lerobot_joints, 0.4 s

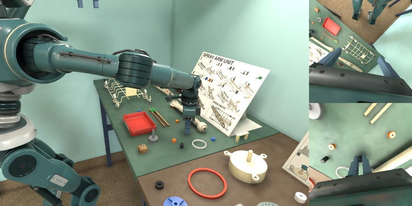R joints 85 73 -105 78 -87 69 -119, 440 -521 18, 0 -1 -100, 84 54 0, 12. L joints 141 3 -93 66 -42 110 -109, 351 -27 493, 0 2 -100, -1 100 2, 110. Torso joints 391. Base. Camera -179 -884 466, 68 60 -42, 66 -75 0
{"right_j1.pos": 84.6, "right_j2.pos": 73.3, "right_j3.pos": -105.4, "right_j4.pos": 77.8, "right_j5.pos": -87.4, "right_j6.pos": 69.4, "right_j7.pos": -118.8, "right_grip.pos": 11, "left_j1.pos": 141.3, "left_j2.pos": 3.3, "left_j3.pos": -92.7, "left_j4.pos": 66.0, "left_j5.pos": -41.8, "left_j6.pos": 110.3, "left_j7.pos": -109.1, "left_grip.pos": 100, "t1.pos": 390.7, "forward.pos": 0.0, "left.pos": 0.0, "turn_left.pos": 0.0}

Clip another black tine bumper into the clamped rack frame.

{"right_j1.pos": 88.1, "right_j2.pos": 74.7, "right_j3.pos": -103.2, "right_j4.pos": 80.4, "right_j5.pos": -88.3, "right_j6.pos": 74.9, "right_j7.pos": -117.5, "right_grip.pos": 0, "left_j1.pos": 141.3, "left_j2.pos": 3.3, "left_j3.pos": -92.7, "left_j4.pos": 66.0, "left_j5.pos": -41.8, "left_j6.pos": 110.3, "left_j7.pos": -109.1, "left_grip.pos": 100, "t1.pos": 390.7, "forward.pos": 0.1, "left.pos": 0.0, "turn_left.pos": 0.0}
